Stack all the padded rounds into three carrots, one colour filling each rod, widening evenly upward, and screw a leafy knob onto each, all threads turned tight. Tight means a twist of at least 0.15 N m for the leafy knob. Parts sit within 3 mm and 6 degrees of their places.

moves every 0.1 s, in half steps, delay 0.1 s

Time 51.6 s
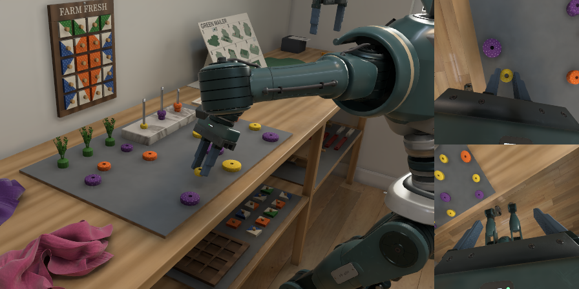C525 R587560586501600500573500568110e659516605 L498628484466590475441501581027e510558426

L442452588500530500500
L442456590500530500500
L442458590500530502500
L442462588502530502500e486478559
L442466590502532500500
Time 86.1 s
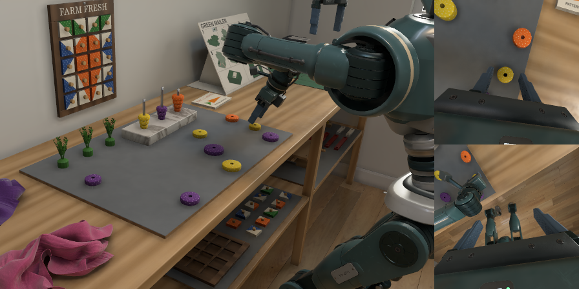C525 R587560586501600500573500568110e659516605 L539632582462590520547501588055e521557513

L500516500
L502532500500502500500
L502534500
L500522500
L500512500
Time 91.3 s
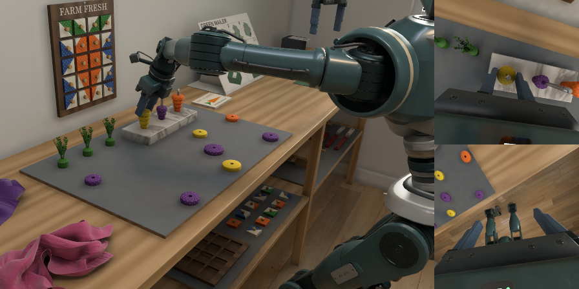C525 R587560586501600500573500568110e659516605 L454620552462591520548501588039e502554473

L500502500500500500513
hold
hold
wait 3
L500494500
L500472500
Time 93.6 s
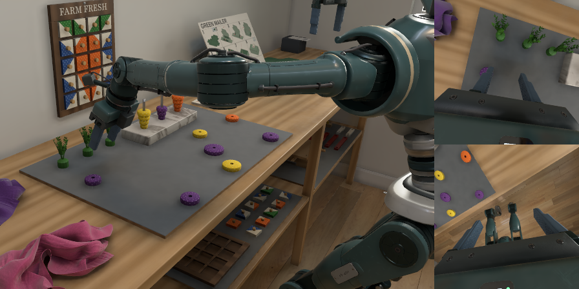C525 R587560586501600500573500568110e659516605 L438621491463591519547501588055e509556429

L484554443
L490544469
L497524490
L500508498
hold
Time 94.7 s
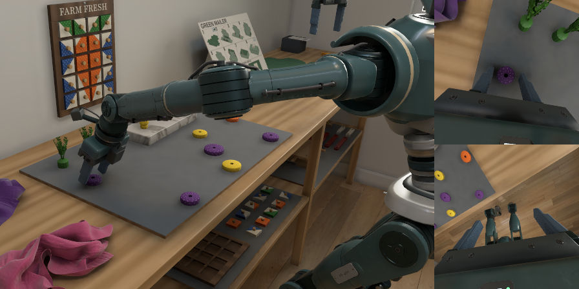C525 R587560586501600500573500568110e659516605 L435637480463591519547501588055e510559426

hold
hold
L500502498500500500460
L500500500500500500460
L500500500500500500460
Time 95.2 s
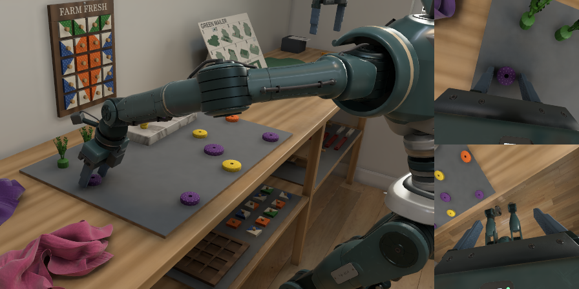C525 R587560586501600500573500568110e659516605 L435639480463591520547501588049e509559427

L500500500500500500460
hold
hold
L500496502
L503474508
L508450522
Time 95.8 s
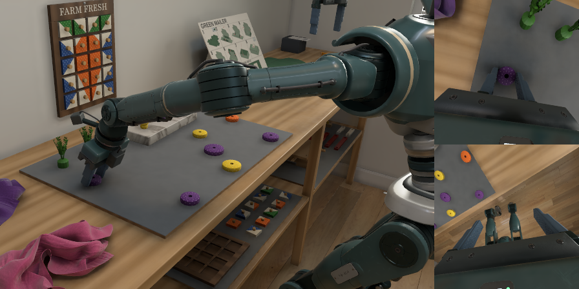C525 R587560586501600500573500568110e659516605 L435638480463591520547501588038e509559427

L517438549
L525438574
L528442588
L531448592
L533452596
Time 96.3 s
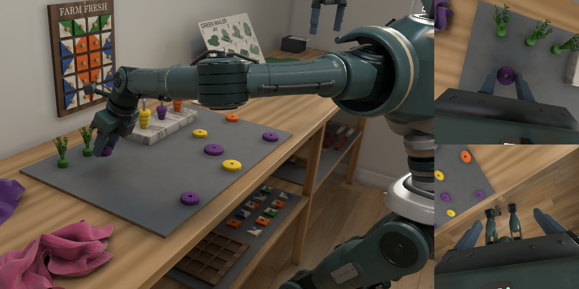C525 R587560586501600500573500568110e659516605 L440623495462591519547501588038e508556429

L533454598
L533456598e482476561
L531458596e483476569
L531460598e487476573
L533464600
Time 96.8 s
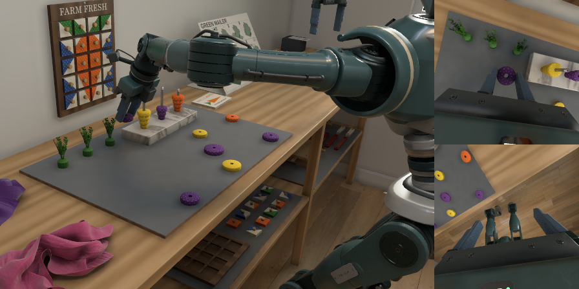C525 R587560586501600500573500568110e659516605 L448611521462591519547501588038e503550445

L533466600
L535468600
L533470600
L533472602
L535480604
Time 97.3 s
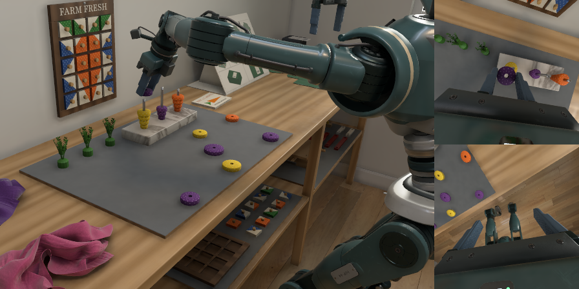C525 R587560586501600500573500568110e659516605 L457602548462591519547501588038e502546467

L535488600
L525504576
L515516547
L505514520
L500504506
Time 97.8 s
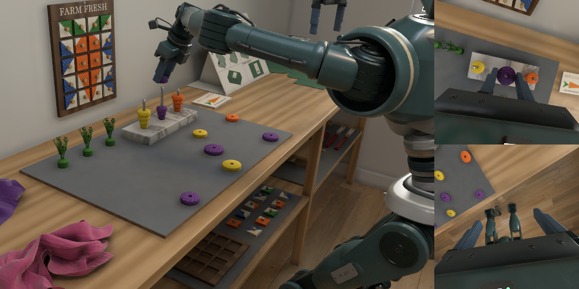C525 R587560586501600500573500568110e659516605 L464600571462591519547501588038e507546488

L500500500
hold
L500502500
L498508500
L500516500
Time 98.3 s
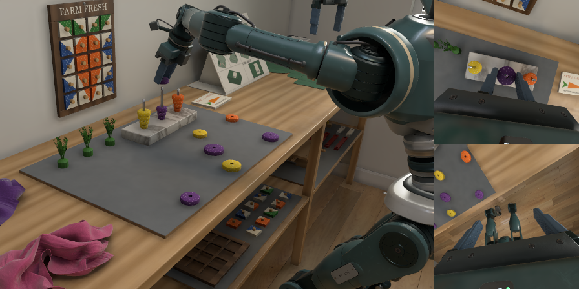C525 R587560586501600500573500568110e659516605 L465601572462590520547501588038e507546489

L500518500
L500518500
L500522498
L500528500
L500538500e500510504
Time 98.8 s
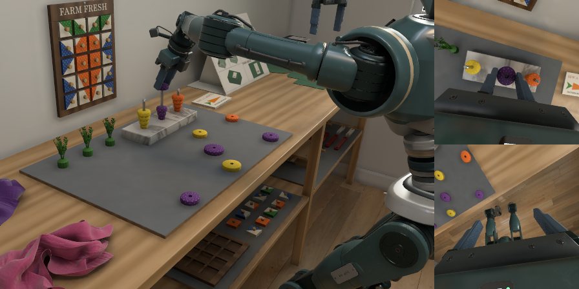C525 R587560586501600500573500568110e659516605 L465607571462590520547501588038e507549489

L500546500
L500548500
L500548500
L500536500
L500520500
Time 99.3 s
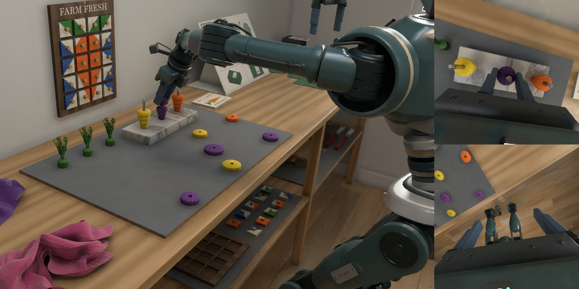C525 R587560586501600500573500568110e659516605 L464619571462590520547501588038e507553490

hold
L500502500
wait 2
L502500500500500500514
hold
L500500500
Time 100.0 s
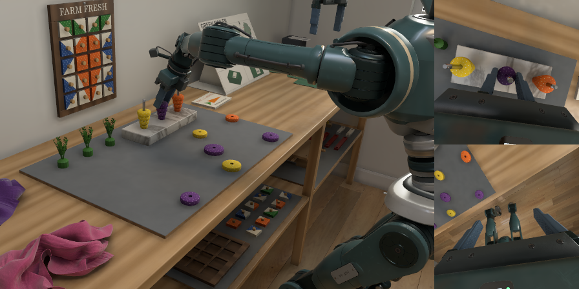C525 R587560586501600500573500568110e659516605 L465620571462590520547501588039e507555491

hold
L506492498500500500508
L516478495
L535480487
L563500478
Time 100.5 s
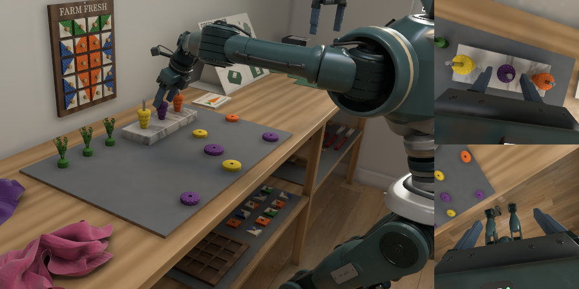C525 R587560586501600500573500568110e659516605 L466618571462590520547501588060e507553489

L580520470
L582530470
L578538472
L578546472498500498500
L565546477e500508500
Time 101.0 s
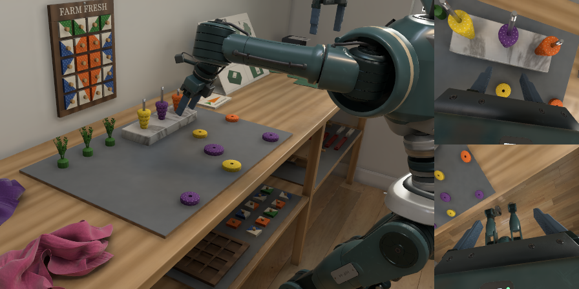C525 R587560586501600500573500568110e659516605 L486623564461590520547501588060e504552482

L539540485
L520528495
hold
hold
hold
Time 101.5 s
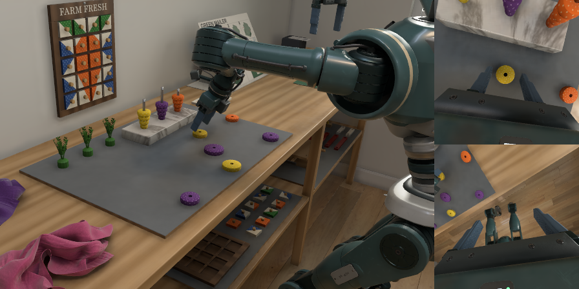C525 R587560586501600500573500568110e659517604 L496632561462590519547501588060e504554482

L500516500
L500532500
L500532500
L500524500
hold
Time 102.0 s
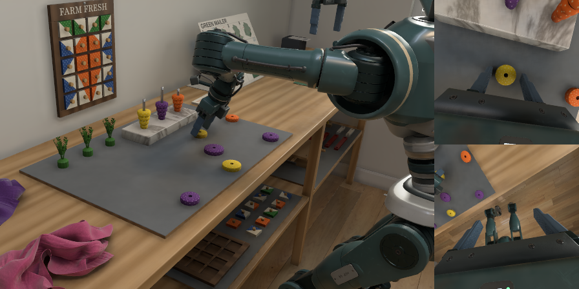C525 R587560586501600500573500568110e659517604 L496637561462591519547501588060e504557483

L500504498
hold
L500500500500500500460
L500500500500500500460
L500500500500500500460
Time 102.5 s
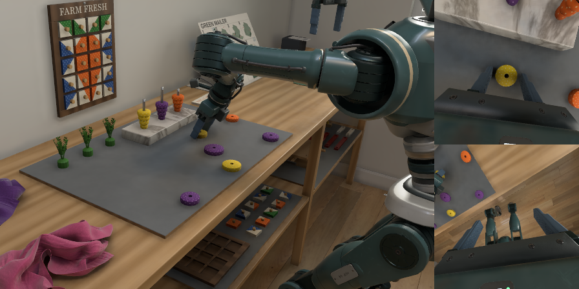C525 R587560586501600500573500568110e659517604 L495638561462590519547501588054e504558483

L500500500500500500460
L500500500500500500490
L500500500500500500490
L498486500500500500490
L496458500
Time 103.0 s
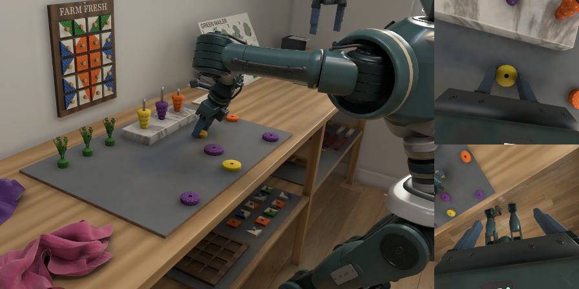C525 R587560586501600500573500568110e659517604 L495638561462591519547501588045e504558483

L484432497
L463412493
L445410488e495460464
L427418485e498462466
L417430482
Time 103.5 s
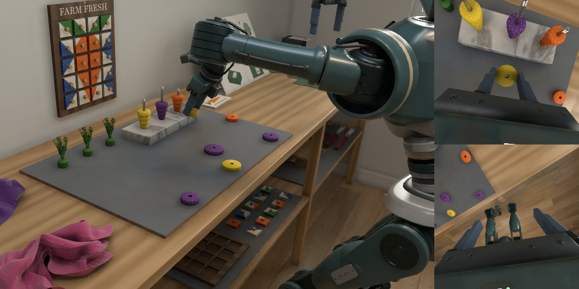C525 R587560586501600500573500568110e659517604 L486618559462591520547501588045e503550477

L408438480
L402448479
L398458479
L410476480
L435496487
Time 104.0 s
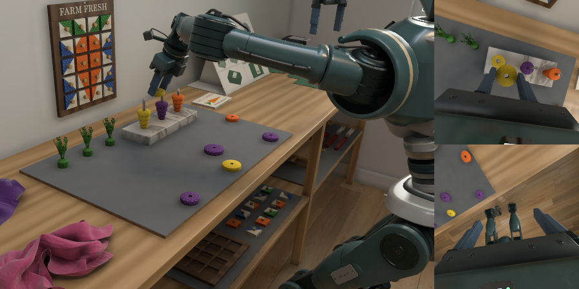C525 R587560586501600500573500568110e659517604 L461604553463591519547501588045e503546471

L461506493
L484504497
hold
hold
hold
hold
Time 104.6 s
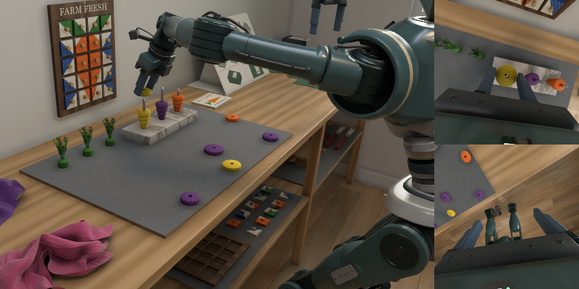C525 R587560586501600500573500568110e659517604 L454604551462591519547501588045e503547472

L500510500
L500518502
L500520502
L500518500
L500520500
L500524500
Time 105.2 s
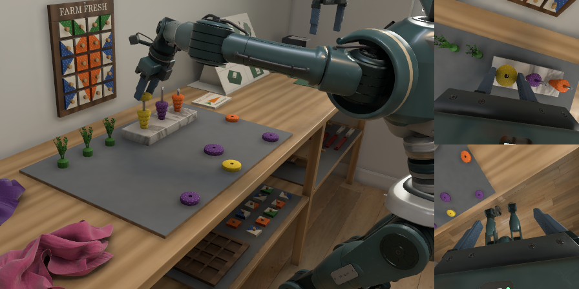C525 R587560586501600500573500568110e659517604 L454608552463591519547501588045e503549472

L500532500
L500536500
L500528500
L500518500
L500508500
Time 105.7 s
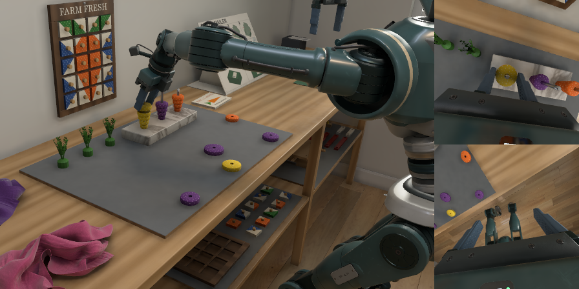C525 R587560586501600500573500568110e659517604 L454616552462591519547501588045e502552473

hold
hold
L500502500500500500513
hold
hold
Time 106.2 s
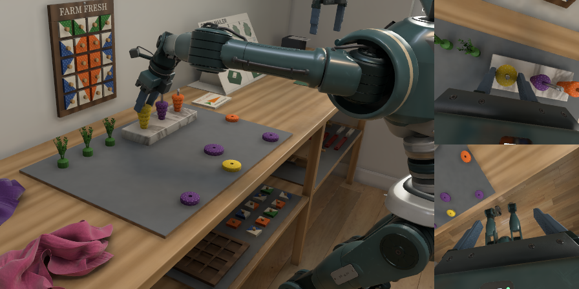C525 R587560586501600500573500568110e659517604 L454617552462591519547501588050e502553473

hold
L504488496
L507468485e499478482
L517462463
L531476432
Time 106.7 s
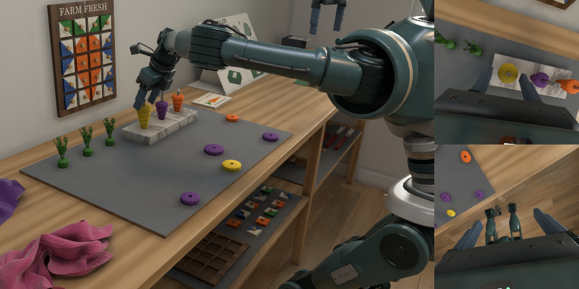C525 R587560586501600500573500568110e659517604 L455613549462590519547501588058e502551471

L540494409500500498503
L543504405
L545510405
L544514407
L544518407
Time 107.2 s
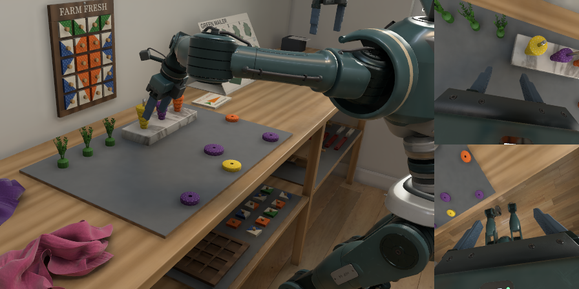C525 R587560586501600500573500568110e659517604 L466612526463591520547500588061e503550446

L544520407
L544522407
L544524407
L544524409
L542526409500500500500
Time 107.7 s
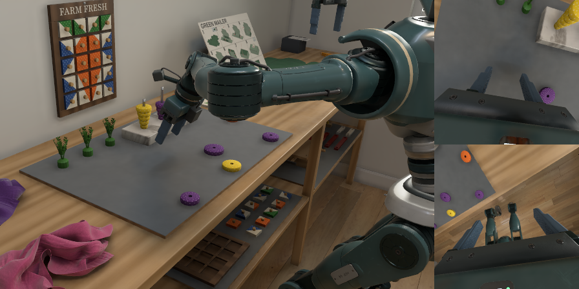C525 R587560586501600500573500568110e659517604 L478618500463591520547500588061e514557420

L542528409e576530418
L542530409e585532422
L542532411e593532427
L542538411e600522433
L535536425e587516452
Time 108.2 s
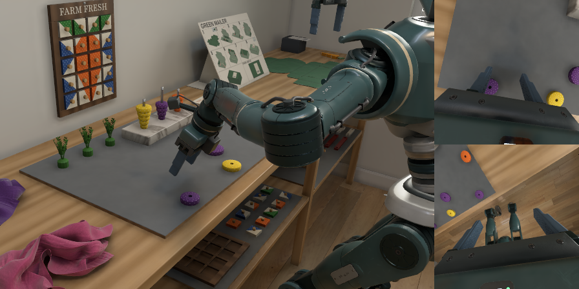C525 R587560586501600500573500568110e659517604 L490626476463591520547500588061e535565398

L524534446
L512524471
L505512488
hold
hold
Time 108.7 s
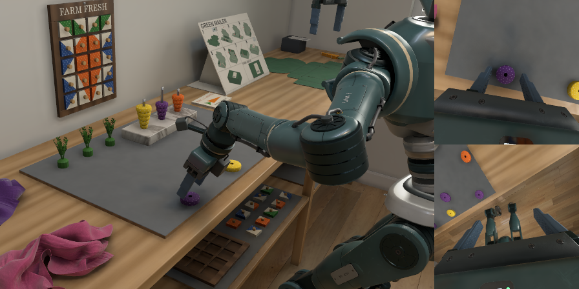C525 R587560586501600500573500568110e659517604 L495632466463591520548500588061e549567390

L500516502
L500532502
L500534500
L500524500
L500512500
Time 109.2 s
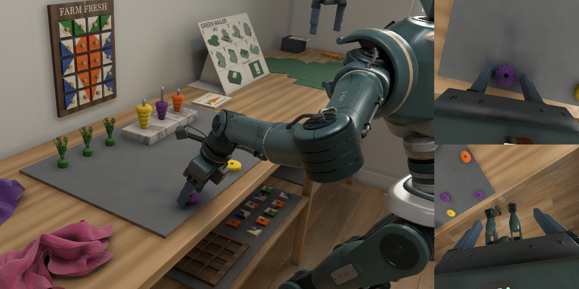C525 R587560586501600500573500568110e659517604 L495638466463591520548501588061e547566391

hold
hold
L500500500498500500460
L500500500500500500460
L500500500500500500460
L500500498500500500460
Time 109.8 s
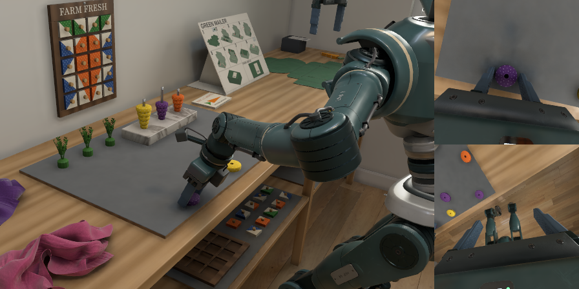C525 R587560586501600500573500568110e659517604 L495639466463591519548501588047e547566391

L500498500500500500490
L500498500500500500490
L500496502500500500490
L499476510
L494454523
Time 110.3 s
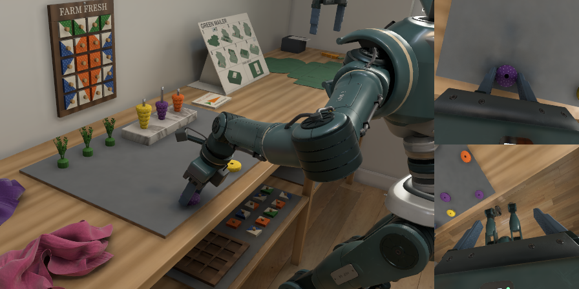C525 R587560586501600500573500568110e659517604 L495638466463591519547501588044e547566391

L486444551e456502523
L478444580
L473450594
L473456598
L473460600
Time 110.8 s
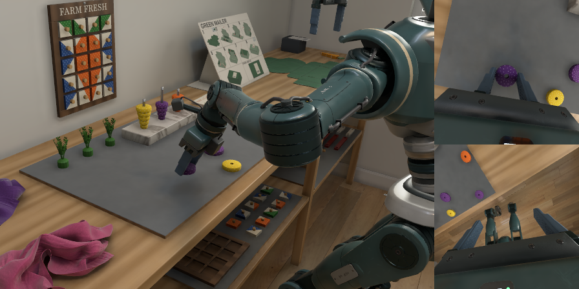C525 R587560586501600500573500568110e659517604 L490625482463591519547501588045e532564400

L473462600
L471464600
L471466600
L471466602e451456598
L473468600
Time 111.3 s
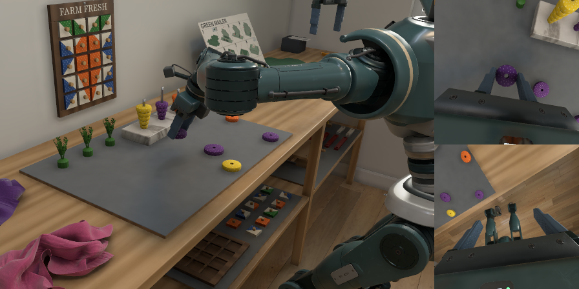C525 R587560586501600500573500568110e659517604 L482615509463591519547501588044e511554425

L471468600
L473472602
L473472602
L471472604
L471474604
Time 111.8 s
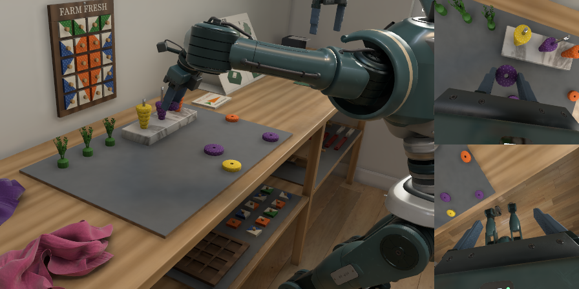C525 R587560586501600500573500568110e659517604 L475606536463591519547501588044e503546452

L471476602
L471480604e514492607
L471484600
L478494580
L484502553
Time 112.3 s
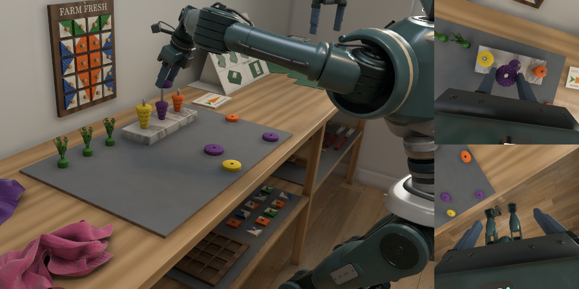C525 R587560586501600500573500568110e659517604 L467600564463591519547501588044e505544481

L490504525
hold
hold
hold
L498508498
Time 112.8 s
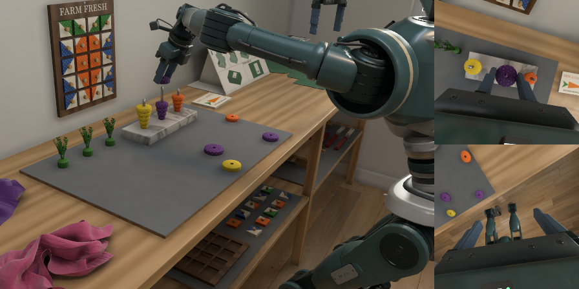C525 R587560586501600500573500568110e659517604 L465601572463591519547501588044e508545490

L498518498
L498522498
L500520500
L500524500
L500532500
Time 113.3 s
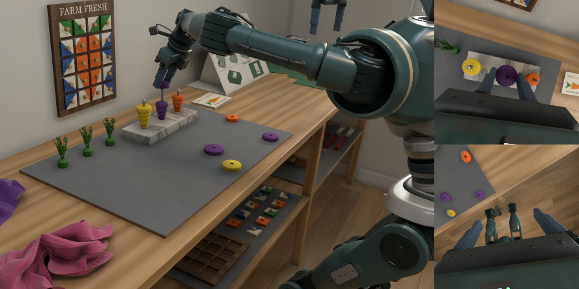C525 R587560586501600500573500568110e659517604 L465605571463591519547501588044e507547489

L500546500
L500552500
L500542500
L500522500
L500508500
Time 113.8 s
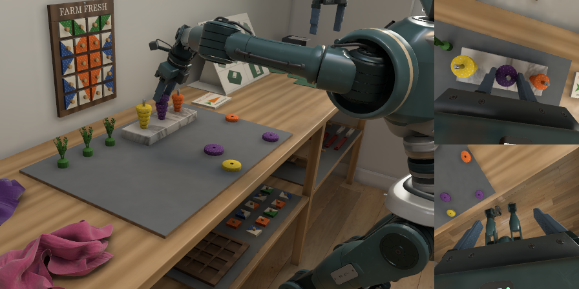C525 R587560586501600500573500568110e659517604 L464616571462591519547501588044e507552490

hold
hold
hold
L500500500500500500514
hold
hold
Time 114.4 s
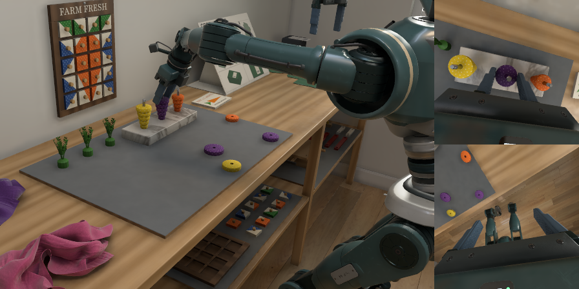C525 R587560586501600500573500568110e659517604 L464617571462591519547501588050e507553490

hold
L502486502
L502460502500502500500
L517436507500504500500
L541426517500506500503
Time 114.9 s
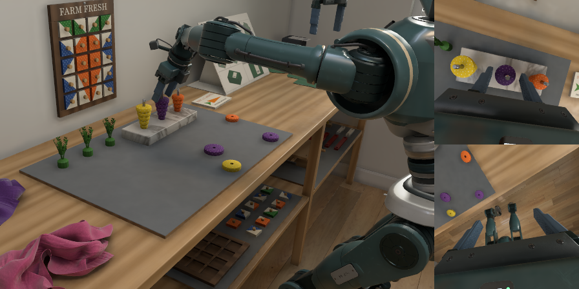C525 R587560586501600500573500568110e659517604 L465613572463591520548501588058e507551490

L568444531500506500500
L585478542500506500500
L593510546500508500500e516490533
L593530544500508500500e519496537
L591540542500506500500
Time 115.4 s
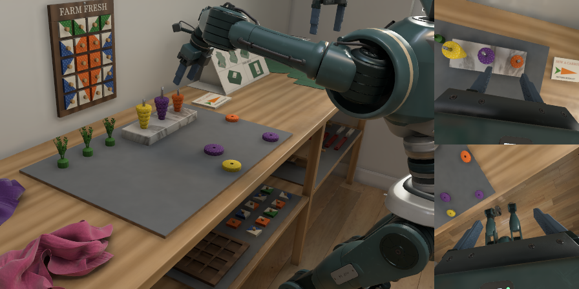C525 R587560586501600500573500568110e659517604 L483603580464590522553501585061e510545494

L591548540500506500500
L587556540500508500500
L583560538500508500500
L581564538500506500500
L577568537500506500500
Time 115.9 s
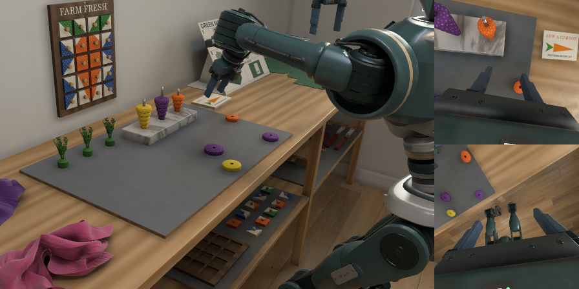C525 R587560586501600500573500568110e659517604 L507617591465590524558501581061e516549506

L564566530500506500500
L543554519
L521534509500502500500
L508514503
hold
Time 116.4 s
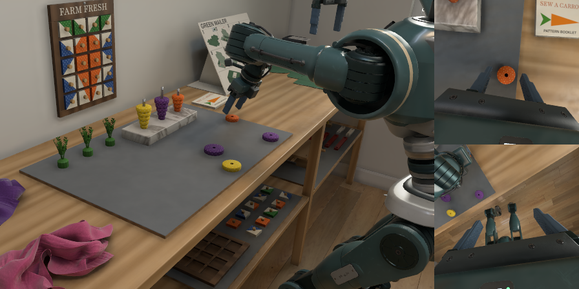C525 R587560586501600500573500568110e659517604 L521631598465590525562502579061e523557515

hold
hold
L498516500502502498500
L498532500
L500534500
